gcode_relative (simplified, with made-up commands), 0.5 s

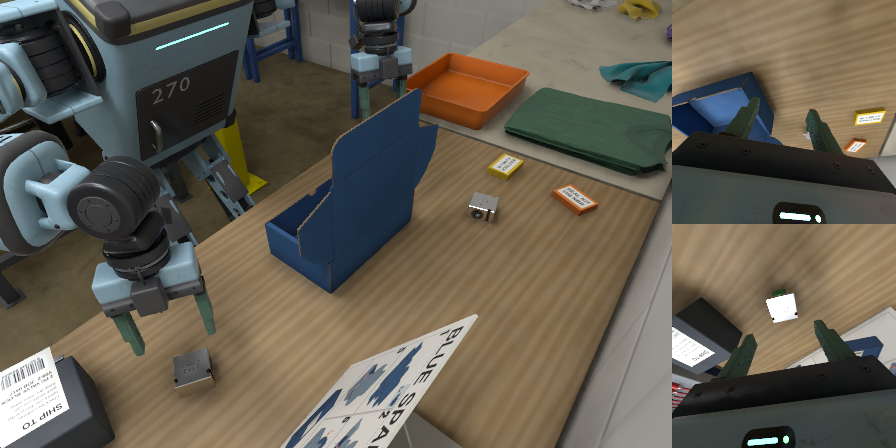R 556 -382 115, 14 -9 -99, 52 85 0, 81. L 485 198 163, 17 -11 -98, 52 85 0, 66. Base. Camera 937 -479 595, -49 55 -68, 77 64 -4

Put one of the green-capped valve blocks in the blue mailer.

T1 G91 G1 X1.8 Y-0.3 Z-55.9 A-0.4 B0.3 C0.5 S80.9
